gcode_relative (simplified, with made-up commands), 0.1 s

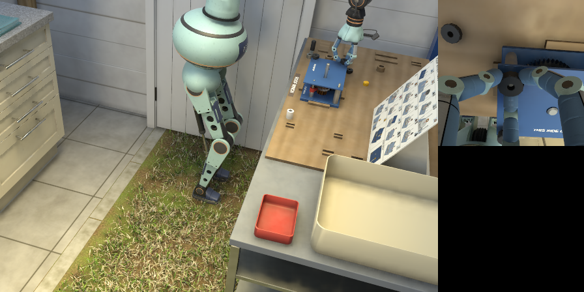R 523 -145 951, -1 0 -100, -44 -90 0, 22, tips 0 -19 146, 16 9 146, -17 9 146. Base. Camera 460 -1946 1755, -18 79 -59, 96 27 8

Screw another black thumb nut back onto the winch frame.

G91 G1 X0.3 Y0.1 Z0.0 A-0.1 B0.1 C-11.8 S7.1
